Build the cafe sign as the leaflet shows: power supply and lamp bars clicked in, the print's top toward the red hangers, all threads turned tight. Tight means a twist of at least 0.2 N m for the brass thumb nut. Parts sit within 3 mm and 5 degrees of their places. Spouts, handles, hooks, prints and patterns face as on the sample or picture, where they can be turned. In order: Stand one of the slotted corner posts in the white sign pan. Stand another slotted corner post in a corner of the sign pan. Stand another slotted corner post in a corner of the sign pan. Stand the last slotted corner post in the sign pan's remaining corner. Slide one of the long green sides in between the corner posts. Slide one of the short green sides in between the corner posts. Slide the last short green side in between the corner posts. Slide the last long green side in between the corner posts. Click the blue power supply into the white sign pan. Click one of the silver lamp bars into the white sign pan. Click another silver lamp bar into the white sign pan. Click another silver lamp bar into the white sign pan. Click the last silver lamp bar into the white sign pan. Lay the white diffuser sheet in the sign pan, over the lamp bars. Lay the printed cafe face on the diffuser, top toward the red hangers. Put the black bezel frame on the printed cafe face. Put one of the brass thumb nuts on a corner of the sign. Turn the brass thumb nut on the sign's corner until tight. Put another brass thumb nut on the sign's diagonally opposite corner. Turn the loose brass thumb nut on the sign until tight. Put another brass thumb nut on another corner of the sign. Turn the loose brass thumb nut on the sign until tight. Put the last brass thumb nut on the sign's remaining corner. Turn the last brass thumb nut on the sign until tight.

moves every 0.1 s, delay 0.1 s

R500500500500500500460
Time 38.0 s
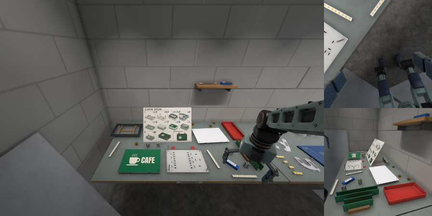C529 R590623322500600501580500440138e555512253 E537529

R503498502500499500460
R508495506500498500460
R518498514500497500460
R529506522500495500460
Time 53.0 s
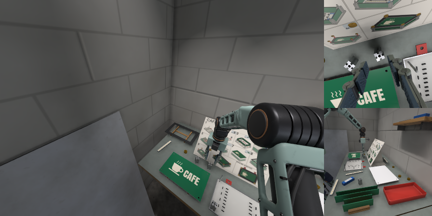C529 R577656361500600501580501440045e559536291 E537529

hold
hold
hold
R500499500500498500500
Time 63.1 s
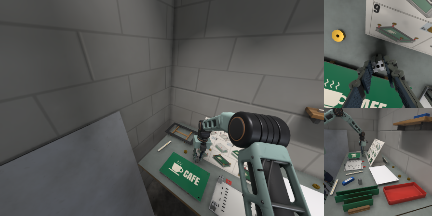C529 R560668372500600501600500494022e556547301 E537529

hold
hold
hold
hold
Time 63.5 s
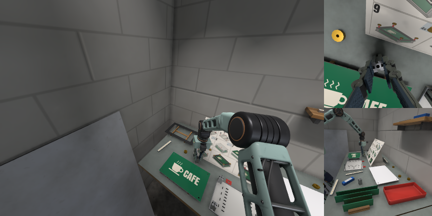C529 R560668372500600501600500494021e556547301 E537529

hold
R502493499
R505485495500501500500
R514477486500503500500
R525473477500506500500
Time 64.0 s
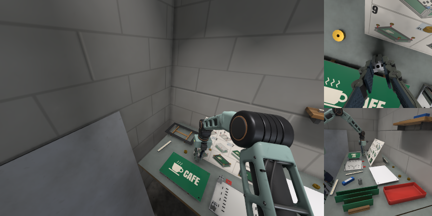C529 R561665372500600501600500494021e557545299 E537529

R533474470500507500500
R536478465499508500500
R537483464499509500500
R538486464499509500500
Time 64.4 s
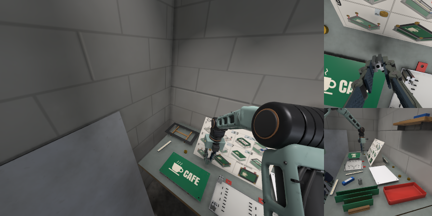C529 R574654360500600502599500484021e561533288 E537529

R540488463499509500500
R540489462499509500500
R540490462500509500500
R539492463500508500500
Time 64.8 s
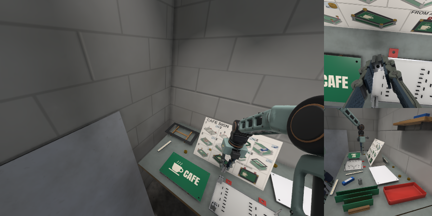C529 R591649344500600501595500470021e566526277 E537529

R540493462499509500500
R541494462499509500500
R540496462499509500500
R540497463500509500500
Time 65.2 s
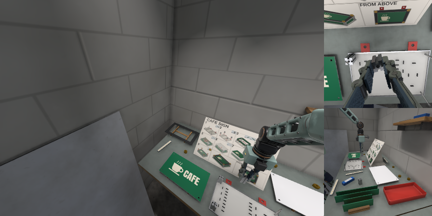C529 R608645327500600501591500458021e571522268 E537529

R540499462500509500500
R539501463499509499500
R536504465499508499500
R531507471500507500500
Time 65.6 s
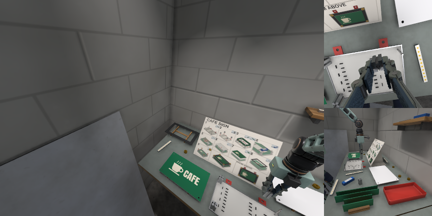C529 R626645311500600501584501446021e576522263 E537529

R522509480500505500500
R512509489
R504505496499501499500
hold
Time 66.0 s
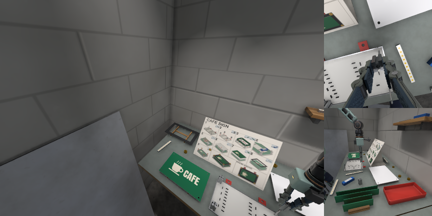C529 R636649302500600501580501440021e582523261 E537529

hold
R500500500
hold
R500502500
R500505501
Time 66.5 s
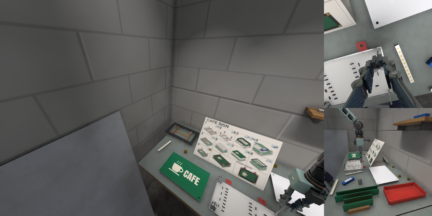C529 R636649302501600500580500440021e582524261 E537529

R500507501
R500507500
R500508500
R500509500501500500500
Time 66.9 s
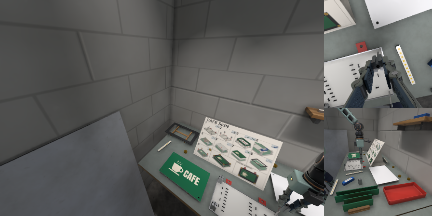C529 R636651302500600500580500440021e583525262 E537529

R500511500
R500515500
R500520500
R500526500
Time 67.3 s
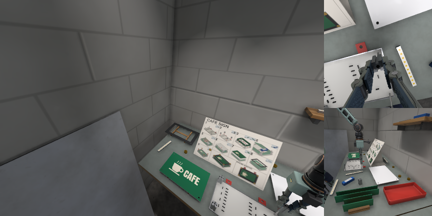C529 R637653303501600501580500439021e585525263 E537529

R499531499
R500518500
R500509500
R500511500
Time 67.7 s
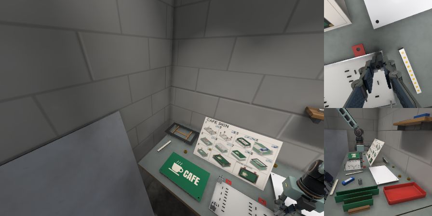C529 R636662302500600501580500440021e587529265 E537529

R500510500
R500507500
R500503500
hold
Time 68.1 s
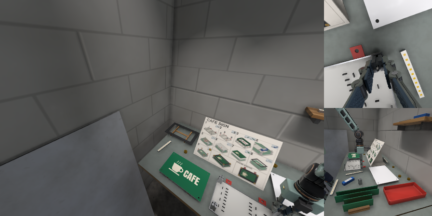C529 R636666302500600501580500440021e589531267 E537529

R500500500
hold
R500500500500500500511
hold
hold
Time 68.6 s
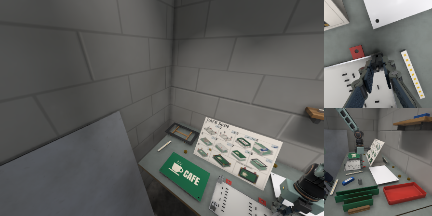C529 R636667302500600501580500440023e589531267 E537529

hold
hold
hold
R501493500500500500513
R502483499
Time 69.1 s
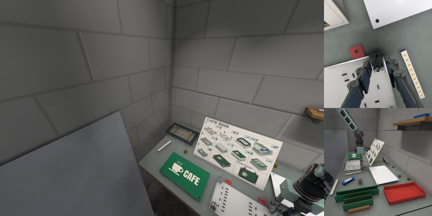C529 R636666302500600501580500440034e589531267 E537529

R506469494499498500500
R513460488498496501500
R522460480497494502500
R529467473497492503500
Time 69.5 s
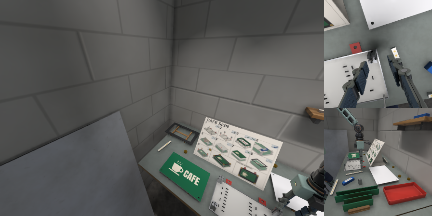C529 R640652298500600499582500443045e586526262 E537529

R535478467496490503500
R539487463495489503500
R541496462494489503500
R541503462494488502500
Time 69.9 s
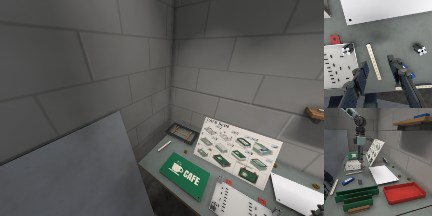C529 R656643284496600493590500456045e591527256 E537529

R540511463495488501500
R538516465495489501500
R533522469495491501500
R526526476496493500500
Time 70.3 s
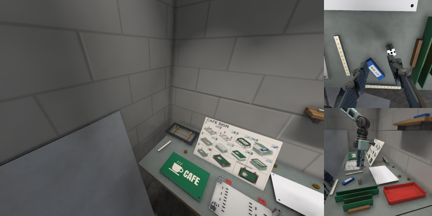C529 R673648269495599484596500471045e603536254 E537529

R516523485498496499500
R507516494499498499500
R501508498
R500503500
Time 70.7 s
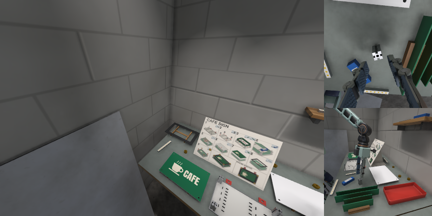C529 R679657263496598481597500477045e610544253 E537529

hold
hold
R500506501
R500513500500501500500
R500519500
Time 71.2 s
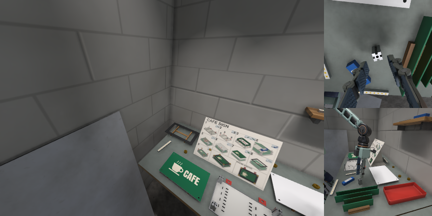C529 R679658263496598481597499477045e610544254 E537529

R501519500
R500517500
R500513500
hold
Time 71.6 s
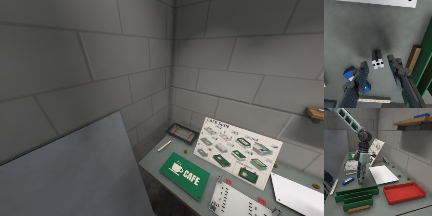C529 R679666263496598481597499476045e613548255 E537529

R500502500
hold
R500500500500500500460
R500500500500500500460
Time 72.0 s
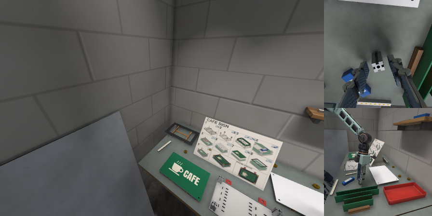C529 R679668263496598481597499476045e613549255 E537529

R500500500500500500460
R500500500500500500466
hold
hold
